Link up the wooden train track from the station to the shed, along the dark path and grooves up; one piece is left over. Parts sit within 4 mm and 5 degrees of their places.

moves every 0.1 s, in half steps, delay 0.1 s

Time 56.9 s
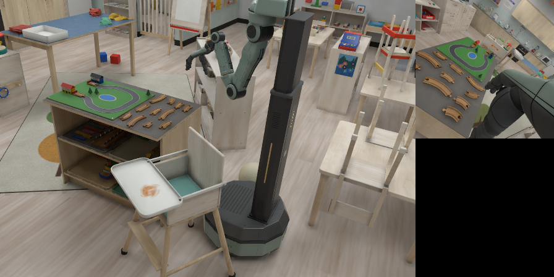C531 R497704806500600500411500546115t519487648i527625649m505626650r484626645e559713752

hold
B499500497
B498500490
B496500480
B494500471
R503500501 B492500462
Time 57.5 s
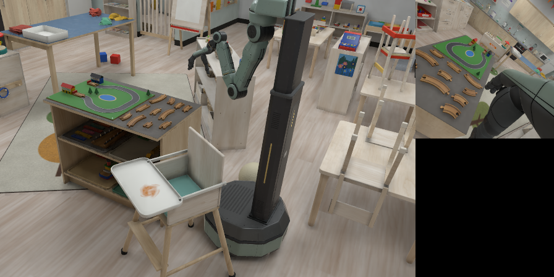C531 R502704809500600500413500550115t519487648i527625649m505626650r484626645e560713753

B491500454
B490501448
B488501444
R503500501 B487501441
B487501438
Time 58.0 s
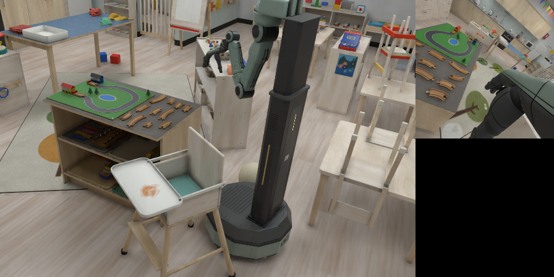C531 R527704822500600500424500565115t519487648i527625649m505626650r484626645e572713756

B487501437
B487501439
B488501442
B489501445
B490501450
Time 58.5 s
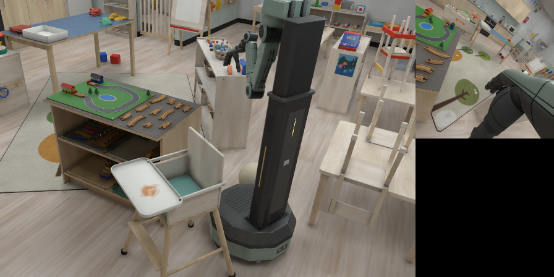C531 R560704831500600500442500581115t519487648i527625649m505626650r484626645e588713756

B491501457
R497500499 B493500465
B494500474
B496500483
R496500501 B499500492
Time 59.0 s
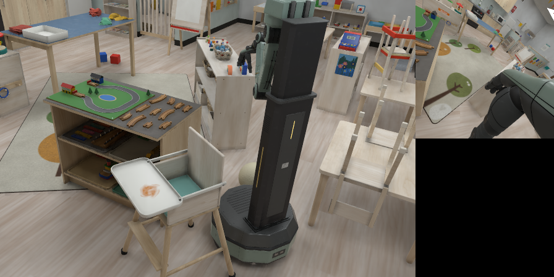C531 R579704833500600500454500589115t519487648i527625649m505626650r484626645e598713754

B500500497
R498500501 B500500496
B500500493
B500500490
B500500487
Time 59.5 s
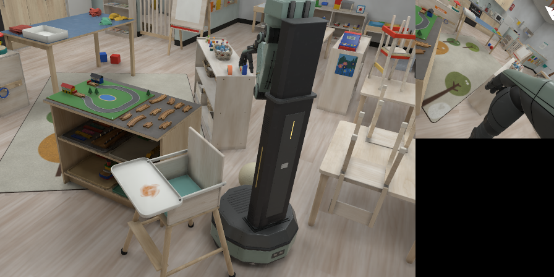C531 R582704833500600500456500590115t519487648i527625649m505626650r484626645e599713754

B500500484
B500500480
B500500477
R502500499 B500500475
B500500473
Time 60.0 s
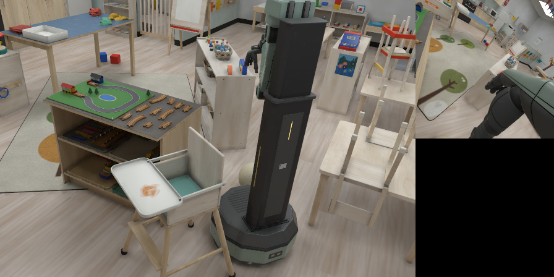C531 R591704835500600500463500593115t519487648i527625649m505626650r484626645e603713755

B500500469
B500500466
B500500464
B500500462
B500500459
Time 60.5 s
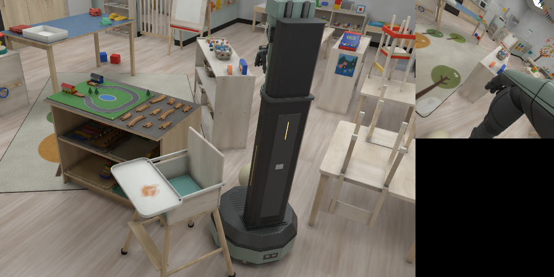C531 R608704836500600500475500597115t519487648i527625649m505626650r484626645e609713755

B500500456
B500500453
R502500499 B500500451
B500500449
B500500447
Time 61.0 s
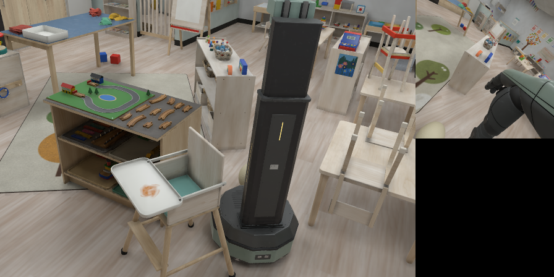C531 R632704834500600500493500600115t519487648i527625649m505626650r484626645e618713754

B500500446
B500500444
B500500441
B500500439
B500500438
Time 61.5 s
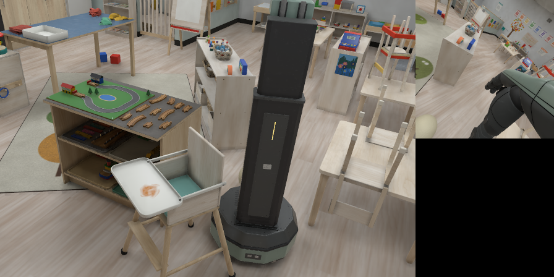C531 R660704825500600500515500599115t519487648i527625649m505626650r484626645e628713751

B500500437
B500500436
B500500434
B500500433
B500500432
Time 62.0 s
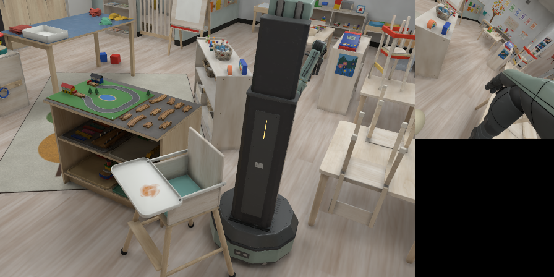C531 R688704808500600500539500592115t519487648i527625649m505626650r484626645e639713744

B500501431
B500501430
B500501430
B500501429
R502500499 B501501429
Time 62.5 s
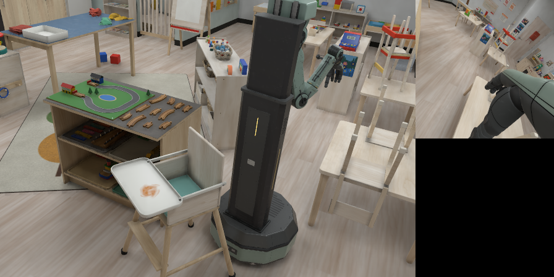C531 R713704783500600500562500578115t519487648i527625649m505626650r484626645e648713734

B501501429
B500501429
B500501429
B500501429
R498498501 B500501429
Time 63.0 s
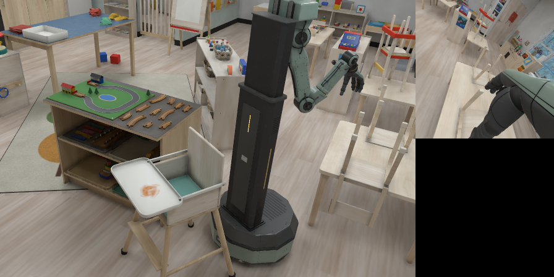C531 R731704751500600500581500558115t519487648i527625649m505626650r484626645e655713722

B500501430
B501501431
R500500500 B501501432
B500501432
B500501433
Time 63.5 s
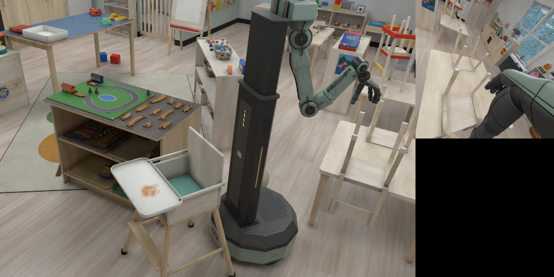C531 R739704716500600500594500534115t519487648i527625649m505626650r484626645e658713709

B501501435
B501501436
B500501437
B500501438
B501501440
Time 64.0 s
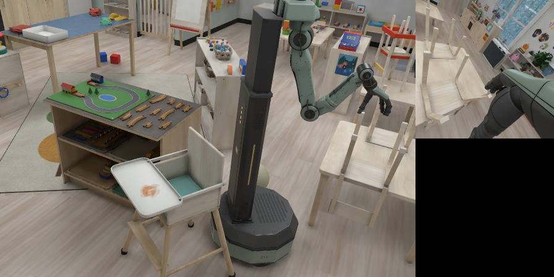C531 R738704683500600500600500510115t519487648i527625649m505626650r484626645e658713696

B501501442
B501501444
B501501446
B501501447
B500501449
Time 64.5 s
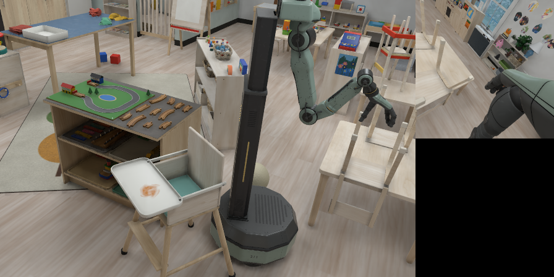C531 R730704655500600500599500488115t519487648i527625649m505626650r484626645e655713685

B500501452
R501500502 B501501456
B501501458
B501501458
B501501461
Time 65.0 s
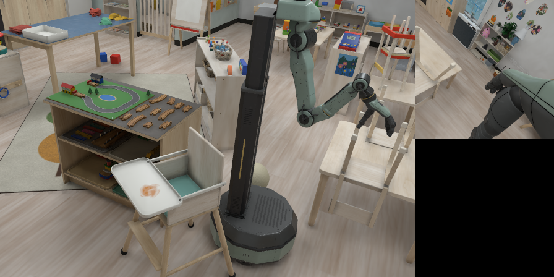C531 R719704634500600500595500470115t519487648i527625649m505626650r484626645e650713677

B501501465
B500501468
B500501470
B501501473
B501501476
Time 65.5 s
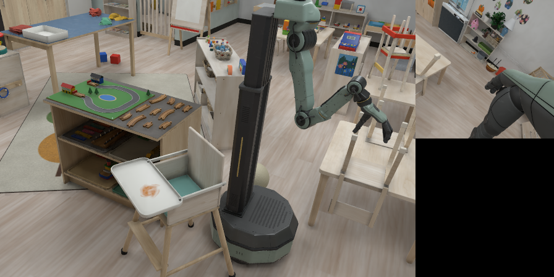C531 R709704620500600500591500458115t519487648i527625649m505626650r484626645e646713671

B500501478
B500501482
R501498502 B501501485
R501500502 B501501488
B500501490
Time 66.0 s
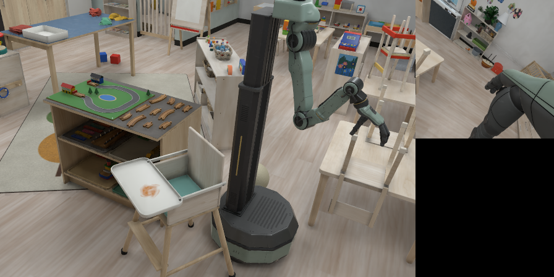C531 R703704613500600500587500452115t519487648i527625649m505626650r484626645e643713668

R500500500 B500501494
B500501497
hold
hold
B500500500
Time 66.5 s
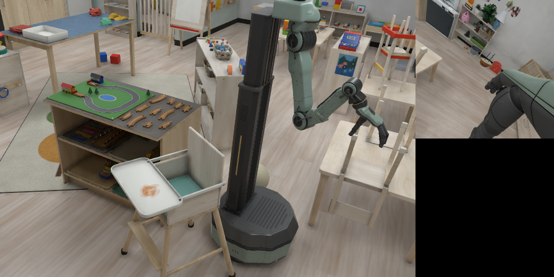C531 R701704612500600500587500450115t519487648i527625649m505626650r484626645e643713668

B501500499
B503500496
B507500492
B510500487
B513500481
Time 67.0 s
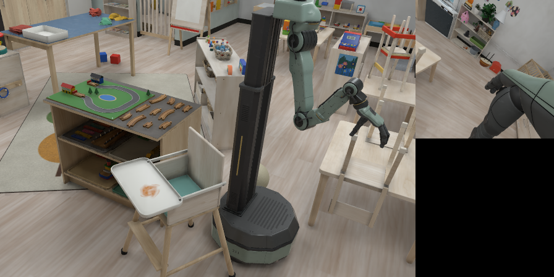C531 R702704610500600500586500449115t519487648i527625649m505626650r484626645e644713667

B517500477
R499500498 B520499473
B523499468
B526499465
B530498460
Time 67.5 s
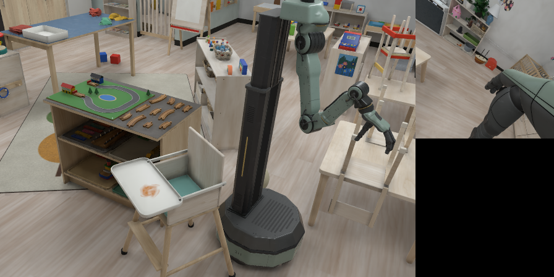C531 R704704597500600500582500443115t519487648i527625649m505626650r484626645e649713659

B533498455
R499500498 B535498455
B537497453
B541497449
B543497449
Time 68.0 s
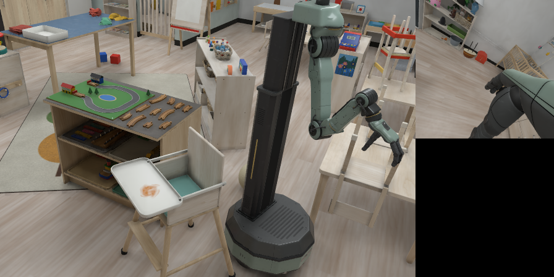C531 R701704573500600500572500430115t519487648i527625649m505626650r484626645e657713643

B545496448
B548496445
B550496445
B552496444
B554496443
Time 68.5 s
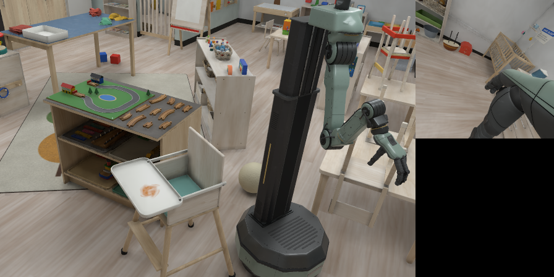C531 R693704541500600500556500417115t519487648i527625649m505626650r484626645e665713619

B556496441
B557495438
B558495437
B559495438
B561495437
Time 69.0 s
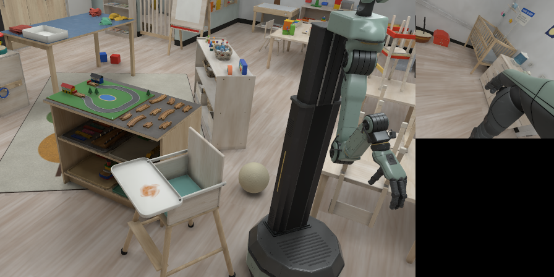C531 R676704505500600500533500406115t519487648i527625649m505626650r484626645e667713589

B562495436
R497502499 B562495435
B562495433
B563495433
B563495434
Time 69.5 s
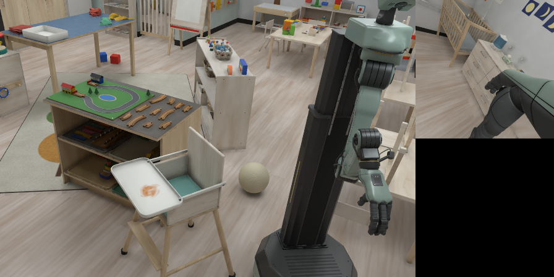C531 R647704473500600500507500400115t519487648i527625649m505626650r484626645e662713556

B562495434
R500500500 B562495434
B563496435
B562496437
B561496436
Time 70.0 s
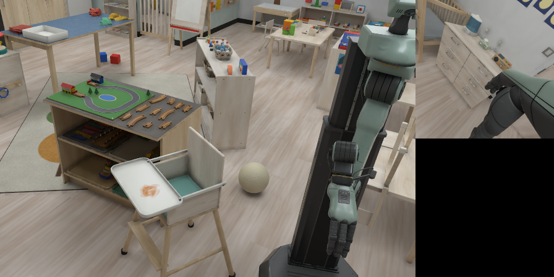C531 R611704449500600500480500402115t519487648i527625649m505626650r484626645e647713525

B560496437
B559496439
B558496440
B557497441
B555497444
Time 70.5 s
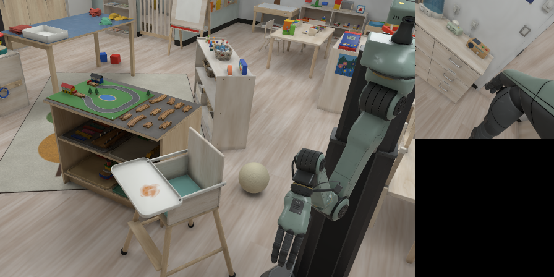C531 R571704437500600500455500411115t519487648i527625649m505626650r484626645e626713500

B554497444
B552497446
B550498448
B548498451
B546498452
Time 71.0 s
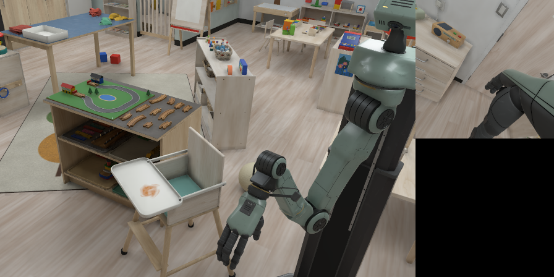C531 R535704434500600500436500423115t519487648i527625649m505626650r484626645e602713484

B543498454
B541498458
B538499461
R502500499 B536499464
B533499465
